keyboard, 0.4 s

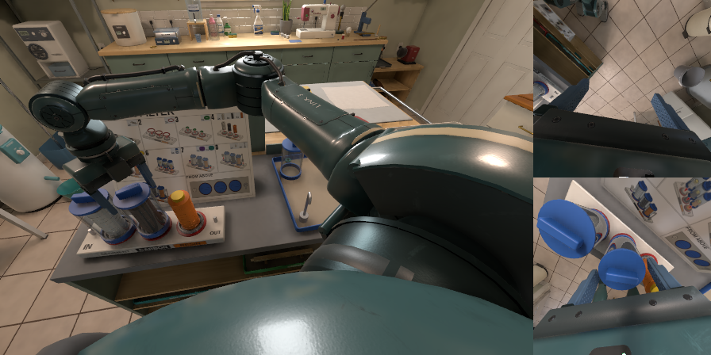R -306 350 288, 0 100 0, 53 0 85, 84. L -509 196 -164, 0 100 0, -71 0 -71, 110. Base. Head -45 46. Camera 1403, 0 72 70, 100 0 0

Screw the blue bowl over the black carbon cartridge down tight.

R> q30
